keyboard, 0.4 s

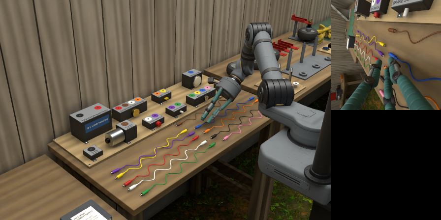R 180 890 1478, -61 56 -56, -39 41 83, 21. Base. Camera 937, 0 50 87, 100 -1 0

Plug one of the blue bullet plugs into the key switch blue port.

> a17 f16 e1
